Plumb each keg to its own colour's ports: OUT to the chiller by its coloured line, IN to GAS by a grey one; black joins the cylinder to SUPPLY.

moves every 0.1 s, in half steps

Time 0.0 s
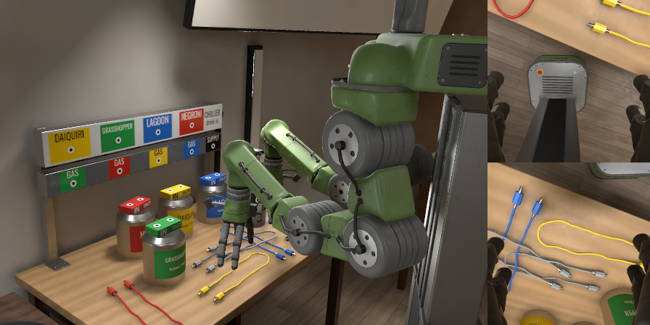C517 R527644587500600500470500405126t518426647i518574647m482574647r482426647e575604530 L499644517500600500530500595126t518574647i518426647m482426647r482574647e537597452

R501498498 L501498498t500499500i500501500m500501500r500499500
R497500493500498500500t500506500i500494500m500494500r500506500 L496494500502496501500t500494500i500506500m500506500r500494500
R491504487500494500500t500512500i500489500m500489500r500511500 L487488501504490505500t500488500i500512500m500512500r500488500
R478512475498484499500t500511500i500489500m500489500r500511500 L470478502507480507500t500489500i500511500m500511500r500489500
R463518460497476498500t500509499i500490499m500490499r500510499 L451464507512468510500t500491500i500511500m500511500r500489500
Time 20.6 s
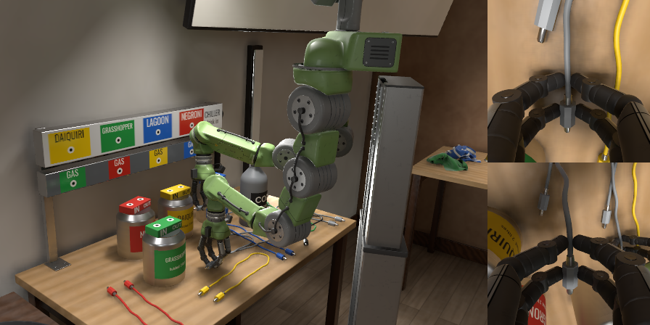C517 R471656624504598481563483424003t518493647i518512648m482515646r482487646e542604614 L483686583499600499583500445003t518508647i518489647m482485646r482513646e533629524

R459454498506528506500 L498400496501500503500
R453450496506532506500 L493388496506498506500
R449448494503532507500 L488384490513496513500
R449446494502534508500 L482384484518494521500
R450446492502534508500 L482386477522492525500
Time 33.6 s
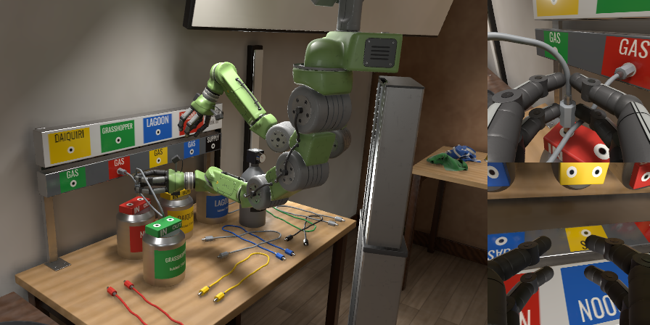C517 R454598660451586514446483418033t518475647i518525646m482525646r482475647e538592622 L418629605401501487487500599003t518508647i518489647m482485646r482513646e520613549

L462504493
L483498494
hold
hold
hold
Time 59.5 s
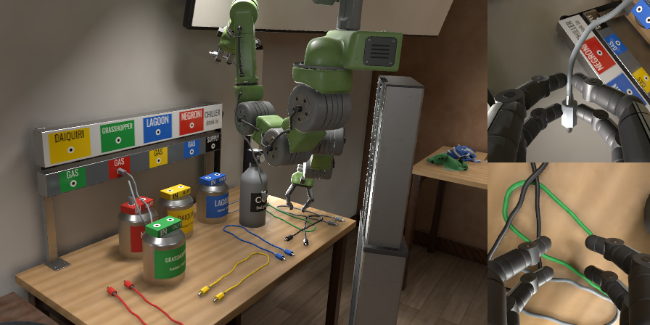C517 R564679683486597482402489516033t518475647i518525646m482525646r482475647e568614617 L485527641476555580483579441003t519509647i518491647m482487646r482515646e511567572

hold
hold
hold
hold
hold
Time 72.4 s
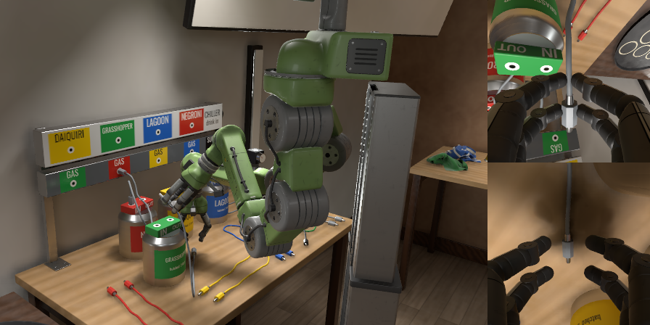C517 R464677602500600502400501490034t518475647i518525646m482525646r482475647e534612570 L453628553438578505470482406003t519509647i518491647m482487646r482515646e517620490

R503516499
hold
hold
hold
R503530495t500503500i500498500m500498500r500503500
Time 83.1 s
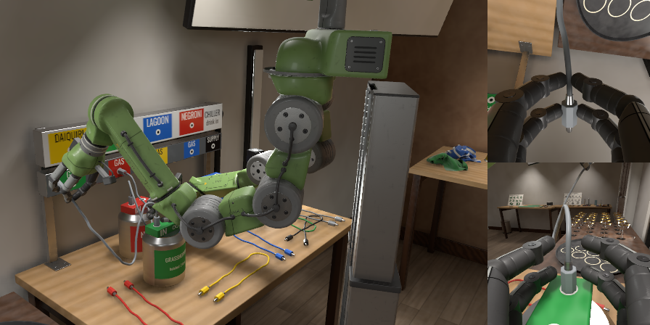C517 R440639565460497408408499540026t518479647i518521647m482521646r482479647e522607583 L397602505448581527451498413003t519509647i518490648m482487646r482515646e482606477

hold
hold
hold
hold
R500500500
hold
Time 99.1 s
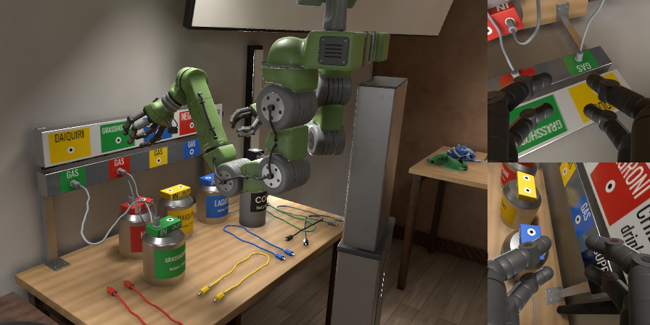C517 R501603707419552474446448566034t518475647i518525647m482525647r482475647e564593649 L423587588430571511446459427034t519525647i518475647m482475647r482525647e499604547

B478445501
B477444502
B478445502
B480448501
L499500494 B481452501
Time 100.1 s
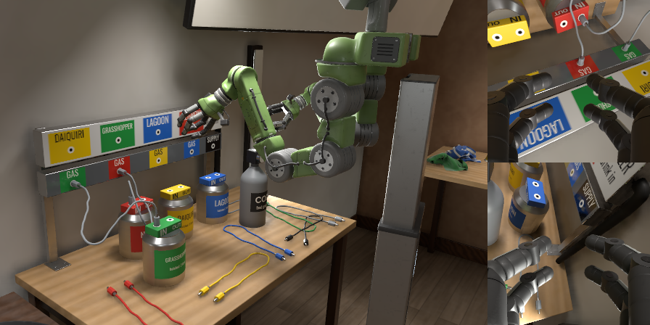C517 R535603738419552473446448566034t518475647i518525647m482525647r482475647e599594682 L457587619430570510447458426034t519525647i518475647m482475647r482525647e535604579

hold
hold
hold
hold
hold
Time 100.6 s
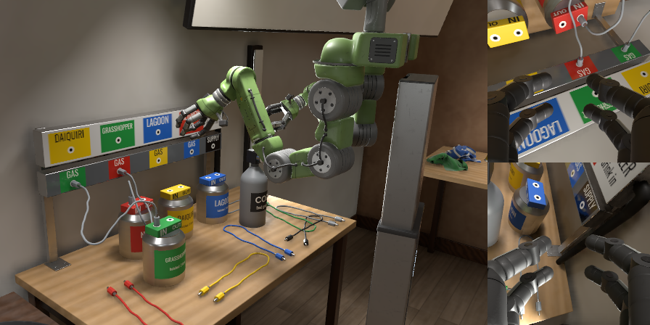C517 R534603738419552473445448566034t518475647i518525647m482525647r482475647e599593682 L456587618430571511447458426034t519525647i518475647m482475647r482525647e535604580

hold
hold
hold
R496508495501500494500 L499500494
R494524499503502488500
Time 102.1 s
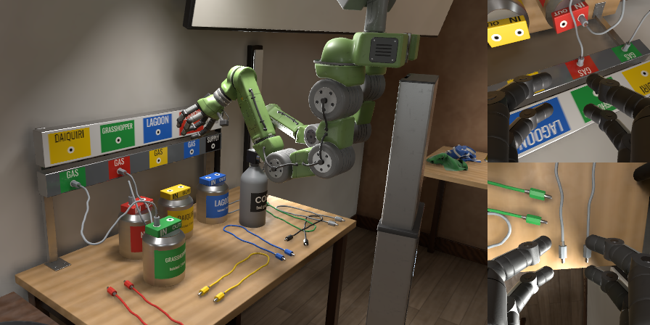C517 R528660742489599496422494563034t518475647i518525647m482525647r482475647e581603681 L457587618430570511447458426034t519525647i518475647m482475647r482525647e535604580

R493602500514498466500
R497588498509500482500
R499562497
R502538497
R502516497
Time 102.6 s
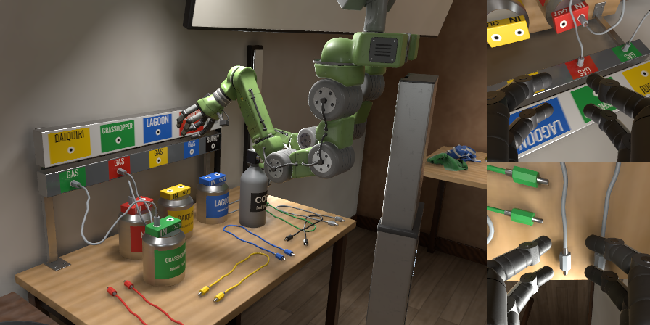C517 R528678743501600501422501562034t518475647i518525647m482525647r482475647e575606682 L457587618430570511447458426034t519525647i518475647m482475647r482525647e535604580

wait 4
R501498498
L501498498
hold
R501498498
hold
hold
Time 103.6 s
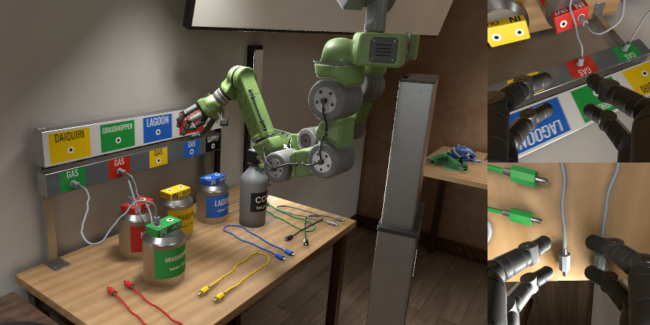C517 R528678743501600501422500562034t518475647i518525647m482525647r482475647e575607682 L457587618430571511447458426034t519525647i518475647m482475647r482525647e535604580

R515528507502502501500t500502500i500499500m500499500r500501500
R528556515502506501500t500506498i500492498m500493498r500508498
R524558510t500503500i500498500m500498500r500503500
R508542503t500504499i500495499m500496499r500505499
R501530498t500509498i500489497m500489497r500511497
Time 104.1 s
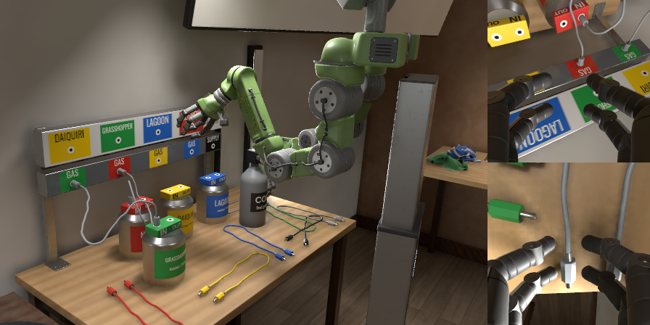C517 R532690745501600501423500564025t518480646i518521646m482521646r482479646e576608684 L457587619430570511447458426034t519525647i518475647m482475647r482525647e535604580

R501520498t500499501i500501501m500500501r500499501 L500500496
R502510497t500496501
Ri500506502m500506502
Rt500496501m500503501
Rt500502500i500498500m500497500r500502500
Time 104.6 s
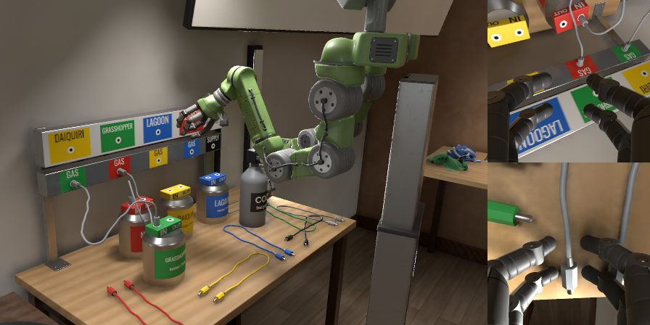C517 R531692746500600502423499564023t518480646i518520646m482522647r482480647e576609685 L457587618430570511447458426034t519525647i518475647m482475647r482525647e535604580

Rt500504500i500496500m500495500r500505500
Rm500494500
Rt500504500i500496500m500495500r500505500
Rt500504500i500496500m500495500r500505500
Rt500504500i500496500m500497500r500501500
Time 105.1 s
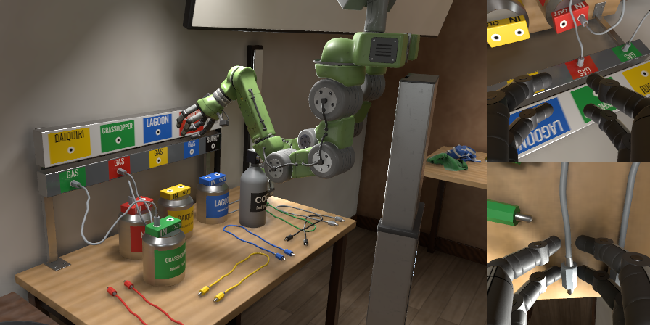C517 R531692746500600502423499564012t518486646i518514646m482516647r482485647e576609685 L457587618430570511447458426034t519525647i518475647m482475647r482525647e535604580

Rt500504500i500496500m500499499
Rt500504500i500496500
Rt500504500i500496500
Rt500504500i500496500m500499500
Rt500504500i500495500
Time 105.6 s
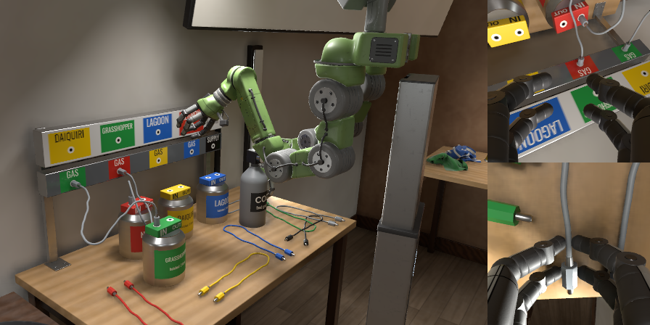C517 R532692746500600502423499564004t518490647i518511647m482516647r482484647e576609685 L457587618430570511447458426034t519525647i518475647m482475647r482525647e535604580

Rt500505500
Rt500506500i500494500m500499500
Rt500507499i500493499
Rt500507497i500491497m500492498r500507498
Rt500513493i500481491m500483493r500517494
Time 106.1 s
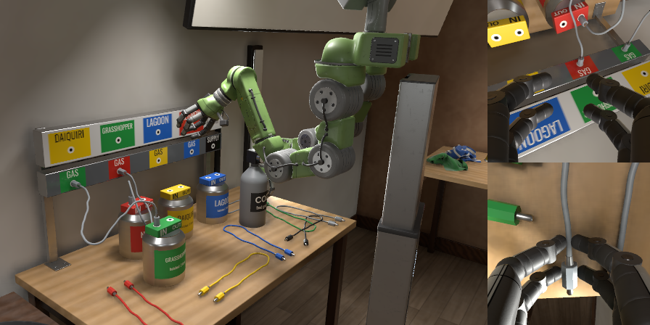C517 R532692746500600502423499564003t518491648i518510648m482515647r482485647e576608685 L457587618430570511447458426034t519525647i518475647m482475647r482525647e535604580

Rt500519490i500473486m500475489r500524489
Rt500520489i500473485m500475488r500525488
Rt500520490
Rr500524489
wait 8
R499490497502496497500 L501504491500498500500
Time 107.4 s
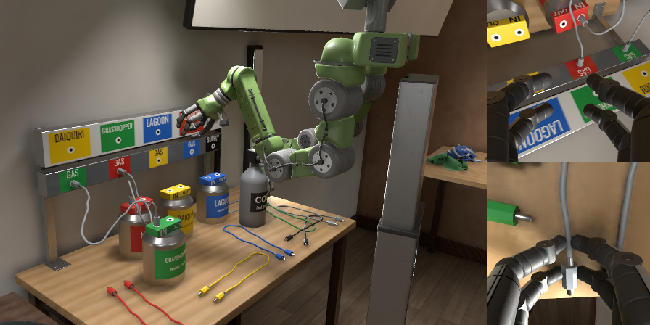C517 R531692746500600502423499564002t518491648i518510648m482514647r482487646e576609685 L457587618430570510447458426034t519525647i518475647m482475647r482525647e535604580

R496472500506490494500e495502492 L499508483503496499500
R488438504513482491500e493502484 L500516467504490498500
R483410504517474487500e491498478 L500524451505486496500
R477386502524466484500 L500530436508482495500
R476374497529462480500 L501534430509480494500
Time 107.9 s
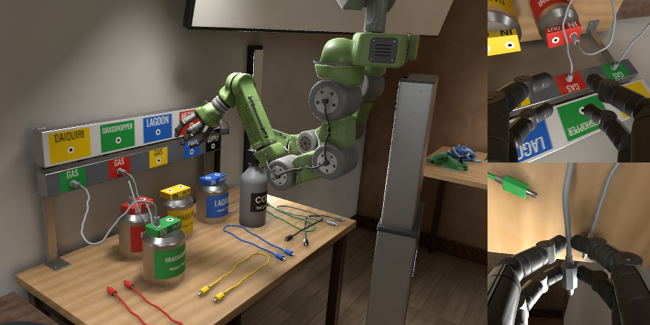C517 R527671747508598518411499545002t518491648i518510648m482514647r482487646e574609679 L456594607431572506455464418034t519525647i518475647m482475647r482525647e537608575

R475368491532464480500 L502536428509478494500
R472368487533466481500 L504536429508476495500
R473368483531466481500 L506536430508476495500
R476370478529468480500 L508534432509476494500
R477370473529470480500 L509534430509476494500
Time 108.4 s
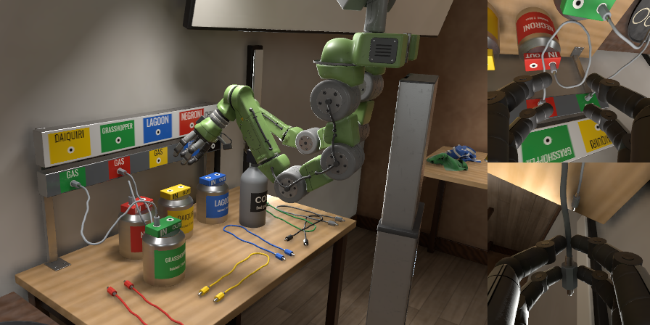C517 R521639745513588546402505518002t518491648i518510648m482514647r482487646e571606670 L457603590434575498470472409034t519525647i518475647m482475647r482525647e542614566

R478370472529474480500 L510534428506476494500
R478370472529476480500 L510534428506474494500
R480374471526478481500 L510534431506474494500
R484380473524482484500e468482487 L508534432506474494500e509506489
R488390478520488487500 L505536432506474494500e514508481
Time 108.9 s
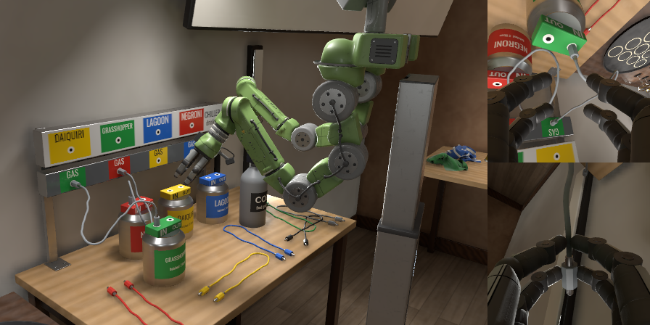C517 R515602738514569571402521499002t518491648i518510648m482514647r482487646e565601664 L460613569441580488493480402034t519525647i518475647m482475647r482525647e547618559

R492402483517492487500 L505536432506472494500
R494414487515494491500 L506534430506472494500
R496428488513496491500 L508534432506472494500
R496432491511496493500 L508534432506472494500
R498438492509498494500 L508534432505470496500
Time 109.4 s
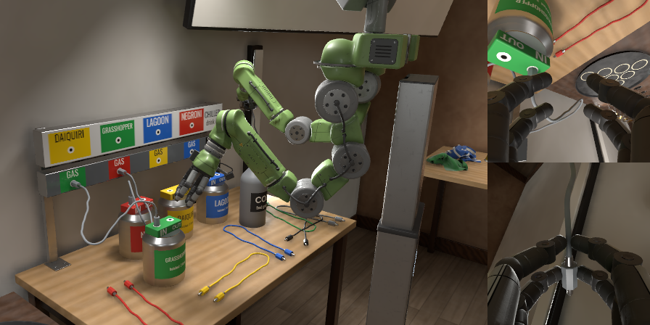C517 R513581735515559579404529497002t518491648i518510648m482514647r482487646e558594662 L461623551449584479518486403034t519525647i518475647m482475647r482525647e550621555

R498440492509500494500 L508534432505470496500
R498442492510500495500 L509534433505472496500
R498442492509500496500 L512536432506472494500
R500442493508500495500 L514534436506472494500
R500438493508502495500 L515528443505474496500
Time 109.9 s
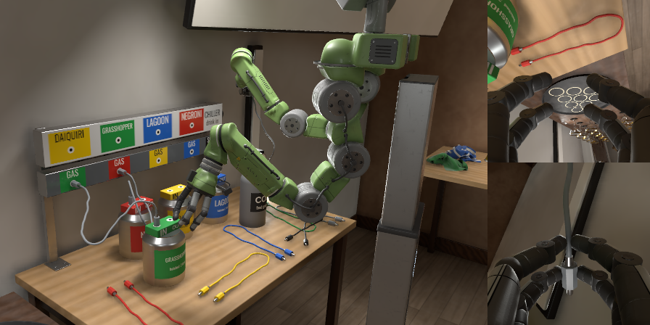C517 R512565733518552584406534499002t518491648i518510648m482514647r482487646e553587662 L464633533460587472542490410034t519525647i518475647m482475647r482525647e552623553

R500424493510504495500 L512522455504480498500
R499406490514506492500 L507514469501486498500
R500386488517508492500 L505506484
R501374487519510493500
R509370482519512496500 L503500499
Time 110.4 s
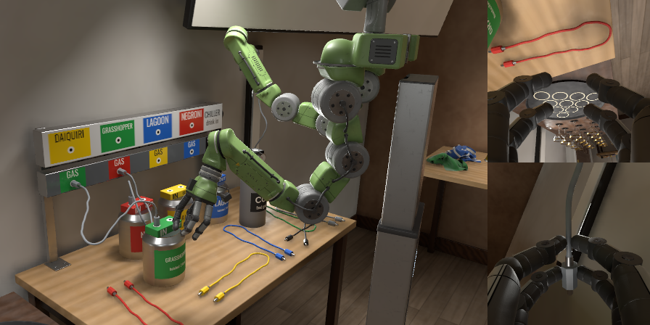C517 R512536730528539588409539511002t518491648i518510648m482514647r482487646e544572661 L465636527463588469549491414034t519525647i518475647m482475647r482525647e552624552

R519376474519514496500
R535402463519516500500
R550434451517514503500
R559462447513512506500
R562480447511512509500
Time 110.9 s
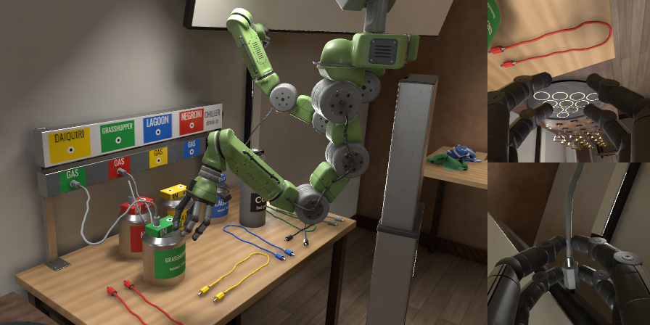C517 R522517719538527589410535527002t518491648i518510648m482518648r482490646e541563655 L465636527463588469549490414034t519525647i518475647m482475647r482525647e552624552

R565490449510510514500
R572490446510508518500r500519490
R570496445507506519500
R568498448504506519500
R566500452503504521500t500519491i500474487m500479490r500517491
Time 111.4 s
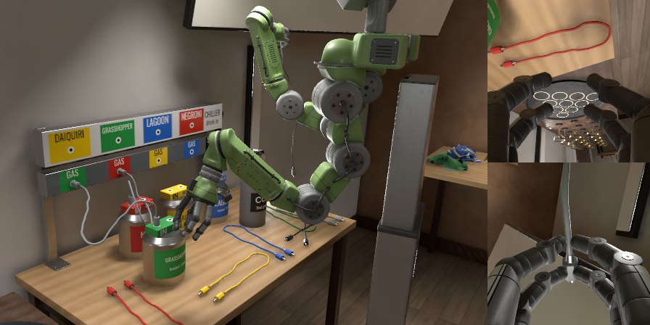C517 R539515706539527588408519534002t518491648i518510648m482512646r482491646e545568648 L465636527463588469549491413034t519525647i518475647m482475647r482525647e552624552

R565500453502502523500t500520490i500473485m500479489r500519490
R566500454500500523500
R568500455496496526500
R565502460496494526500m500479489
R559502466495494523500
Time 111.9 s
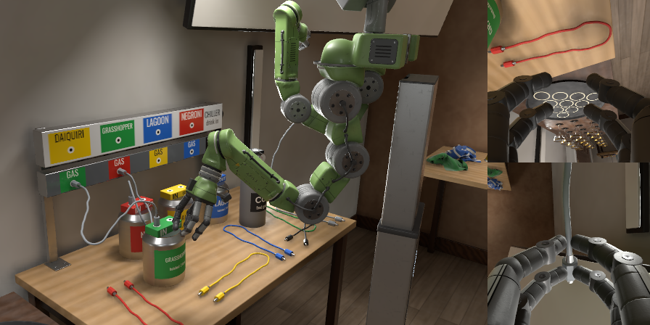C517 R555515694529535589405499532002t518491648i518510648m482512646r482491646e550569639 L465636527463588469549490413034t519525647i518475647m482475647r482525647e552624552

R542502479496496518500
R528502489497496512500
hold
R504500500
R502500501498502499500
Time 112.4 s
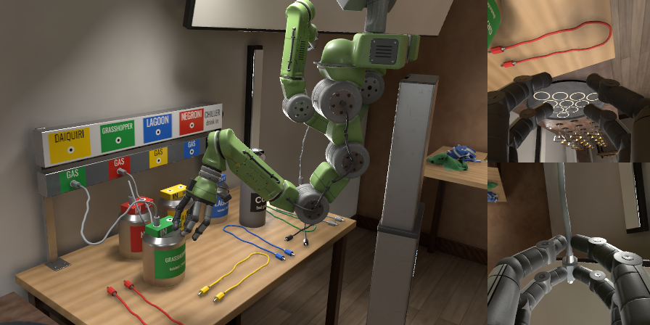C517 R561516690523540589405491529002t518491648i518510648m482512646r482491646e551568635 L465636527463588469549490413034t519525647i518475647m482475647r482525647e552624552

hold
hold
hold
hold
R506500501 L503498502
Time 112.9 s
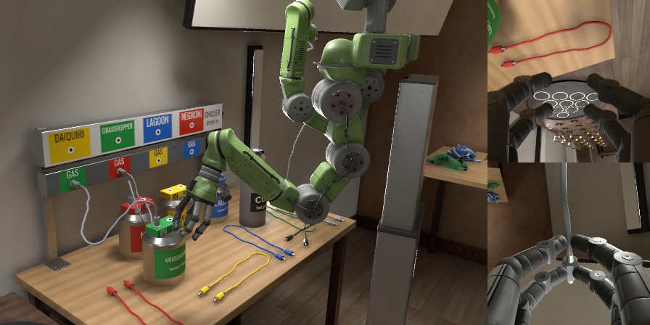C517 R561516690523540589405491529002t518491648i518510648m482512646r482491646e551568635 L465636527463588469549490413034t519525647i518475647m482475647r482525647e552624552

R508500503 L505496503
hold
L503498502
hold
hold
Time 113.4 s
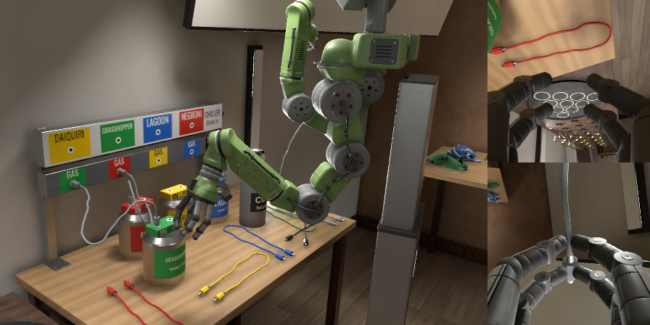C517 R561516691523540588405491529002t518491648i518510648m482512646r482491646e551568635 L465635528463588469549490413034t519525647i518475647m482475647r482525647e552624552

hold
hold
hold
hold
hold
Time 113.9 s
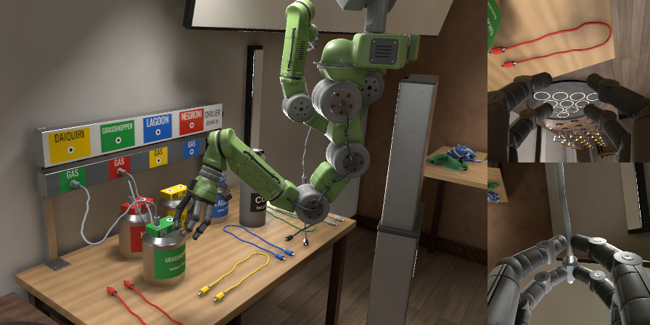C517 R561516691523540588405491529002t518491648i518510648m482512646r482491646e551568635 L465635528463588469549490413034t519525647i518475647m482475647r482525647e552624552

hold
hold
hold
hold
hold
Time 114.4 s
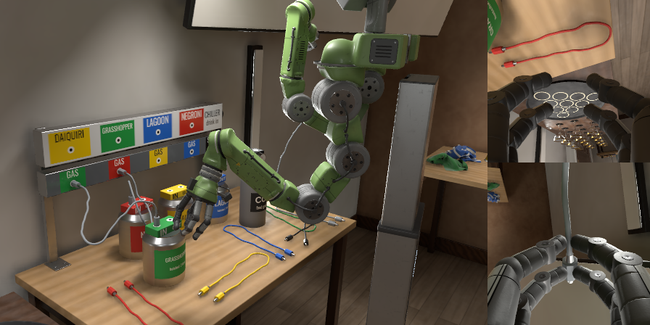C517 R561516691523540588405491529002t518491648i518510648m482512646r482491646e551568635 L465635528463588469549490413034t519525647i518475647m482475647r482525647e552624552

hold
hold
hold
hold
hold
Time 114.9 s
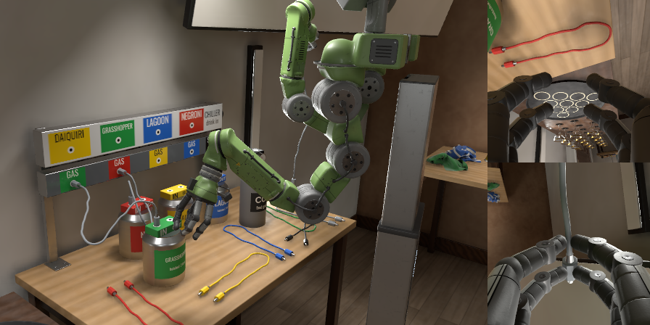C517 R561516691523540588405491529002t518491648i518510648m482512646r482491646e551568635 L465635528463588469549490413034t519525647i518475647m482475647r482525647e552624552

hold
hold
hold
hold
hold
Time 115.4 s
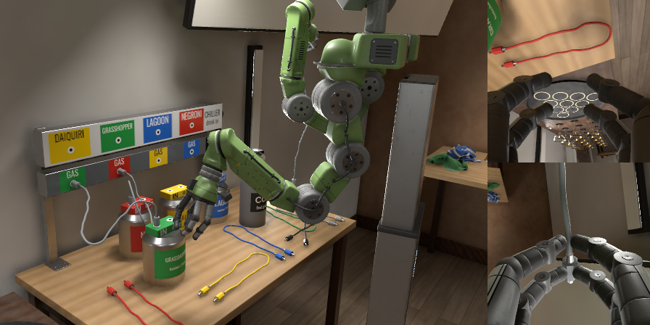C517 R561516691523540588405491529002t518491648i518510648m482512646r482491646e551568635 L465635528463588469549490413034t519525647i518475647m482475647r482525647e552624552

hold
hold
hold
hold
hold
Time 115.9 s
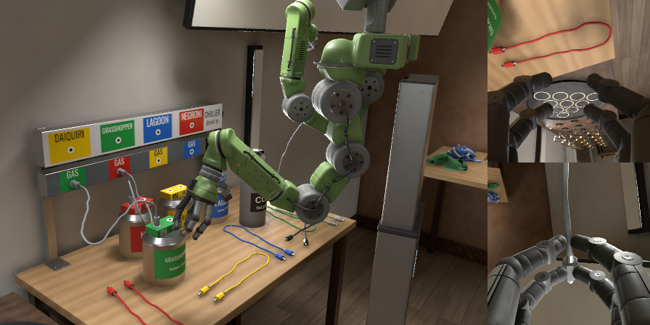C517 R561516691523540588405491529002t518491648i518510648m482512646r482491646e551568635 L465635528463588469549490413034t519525647i518475647m482475647r482525647e552624552

hold
hold
hold
hold
hold
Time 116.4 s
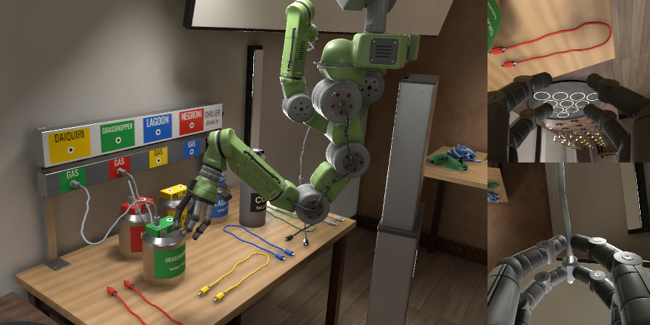C517 R561516691523540588405491529002t518491648i518510648m482512646r482491646e551568635 L465635528463588469549490413034t519525647i518475647m482475647r482525647e552624552

hold
hold
hold
hold
hold
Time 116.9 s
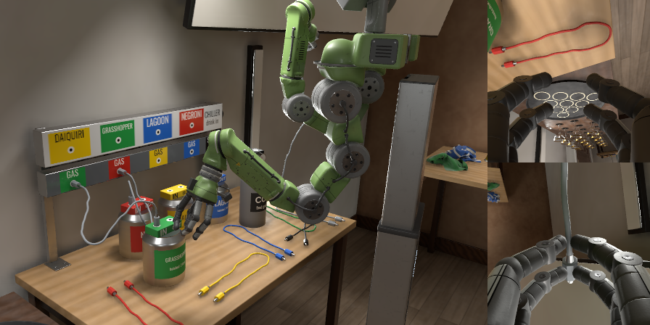C517 R561516691523540588405491529002t518491648i518510648m482512646r482491646e551568635 L465635528463588469549490413034t519525647i518475647m482475647r482525647e552624552

hold
hold
hold
hold
hold
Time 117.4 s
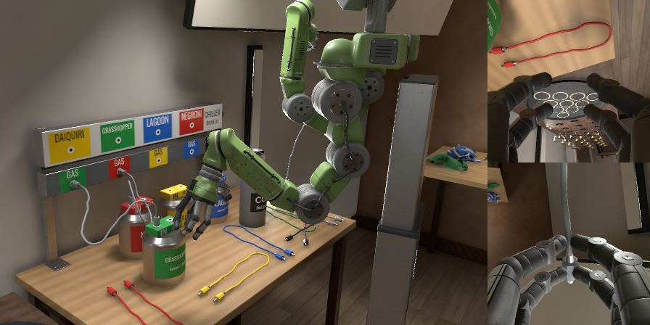C517 R561516691523540588405491529002t518491648i518510648m482512646r482491646e551568635 L465635528463588469549490413034t519525647i518475647m482475647r482525647e552624552

hold
hold
hold
hold
B495498493
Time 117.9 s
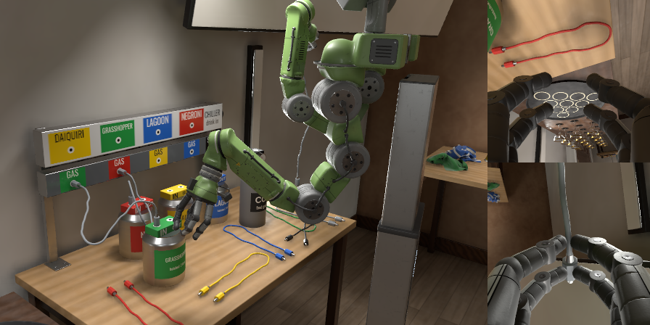C517 R561516691524540588405491529002t518491648i518510648m482512646r482491646e551568635 L465636528463588469549490413034t519525647i518475647m482475647r482525647e552624552

B483494477
B469489459
B459486447
B457485443
R517498499501498503500 B460486448
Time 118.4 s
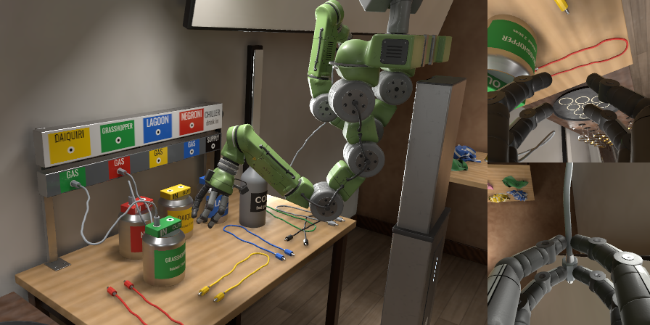C517 R595516694536540584410491543002t518491648i518510648m482511646r482490646e575567640 L475635546459588475536490407034t519525647i518475647m482475647r482525647e565624557

B471489462
B486495481
hold
hold
hold
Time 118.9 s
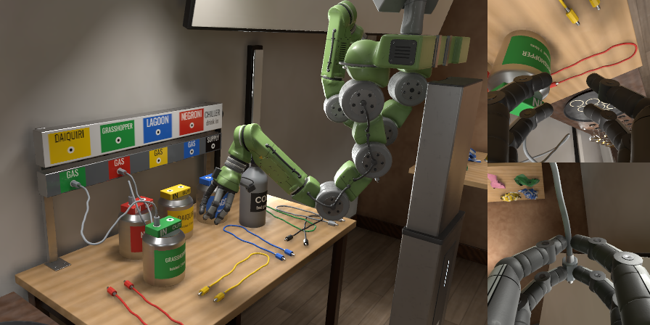C517 R609516693541540582413491549002t518491648i518510648m482512646r482491646e587568641 L480636555457588478529490405034t519525647i518475647m482475647r482525647e569624560

R511498502500502500500
hold
R525498497
hold
hold
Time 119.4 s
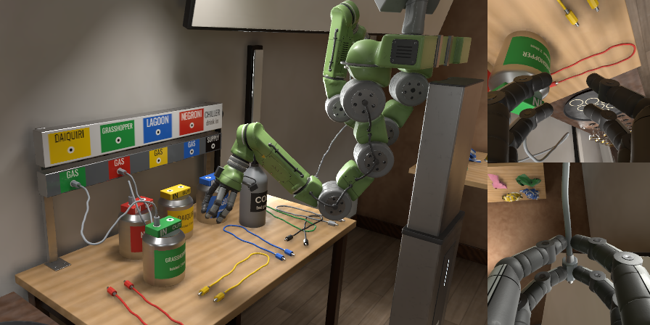C517 R611516693542540581414490549002t518491648i518510648m482511646r482490646e587568641 L481635555457588478529491405034t519525647i518475647m482475647r482525647e570624560

hold
R496500500
L503498499
hold
hold
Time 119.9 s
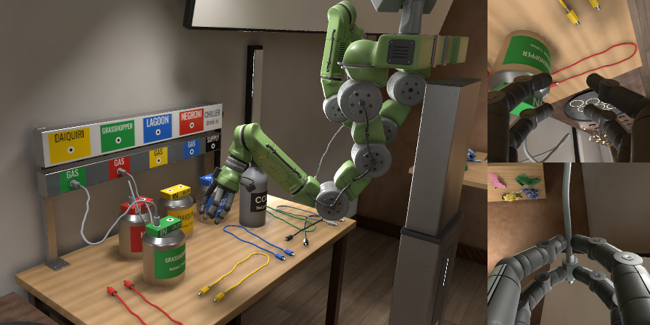C517 R609516693542540581413491549002t518491648i518510648m482511646r482490646e587568641 L480635555457588478529490405034t519525647i518475647m482475647r482525647e570624560

hold
hold
hold
hold
hold
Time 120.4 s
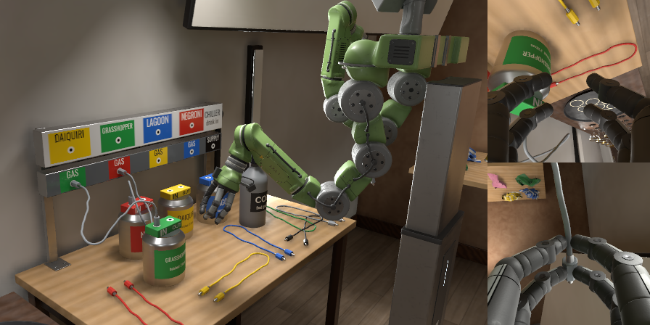C517 R609516693542540581413491549002t518491648i518510648m482511646r482491646e587568641 L480636555457588478529490405034t519525647i518475647m482475647r482525647e570624560

hold
hold
hold
hold
R497500498500498500500t500519491i500474487m500480491r500518491
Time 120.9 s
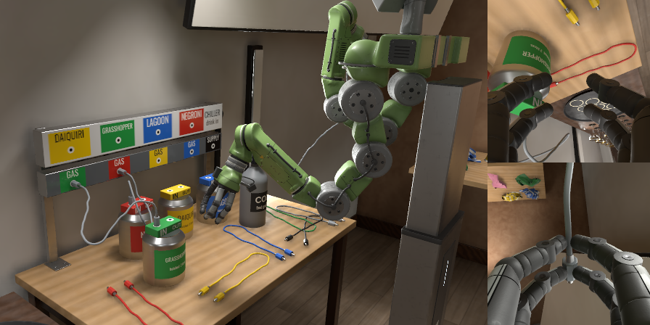C517 R609516693542540581413491549002t518491648i518510648m482511646r482490646e587568641 L480635555457588478529490405034t519525647i518475647m482475647r482525647e570624560

R487498494499496497500t500517492i500476488m500482492r500516492
R471498489500492493500t500516493i500478490m500484493r500514493
R458498483500486488500t500515493i500479490m500485493
R448498477500484486500i500480491m500486494r500513494
R442498473500482486500t500514493m500487494r500512494
